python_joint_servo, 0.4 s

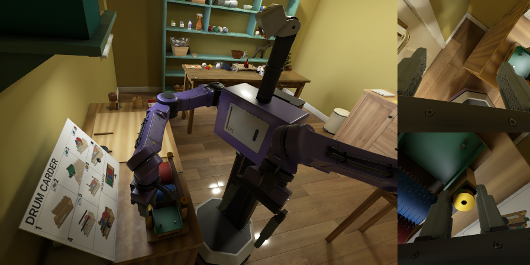R joints 92 4 90 56 56 112 -106, 587 11 110, -1 0 -100, 85 53 -1, 34. L joints 152 66 54 121 69 95 23, 490 270 295, 50 1 -87, 3 -100 0, 94. Torso joints 763. Base. Camera 754 355 698, -58 -57 -58, -76 64 13
right.servo_j([1.611, 0.064, 1.569, 0.979, 0.971, 1.952, -1.846])
right.gripper.move(0.034)
left.servo_j([2.647, 1.147, 0.951, 2.105, 1.202, 1.651, 0.406])
left.gripper.move(0.094)
torso.move(0.763)
base.move(0.000, 0.000, 0.000)

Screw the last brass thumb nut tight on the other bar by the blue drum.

right.servo_j([1.634, 0.061, 1.527, 0.975, 1.028, 1.924, -2.187])
right.gripper.move(0.020)
left.servo_j([2.647, 1.148, 0.951, 2.105, 1.202, 1.651, 0.406])
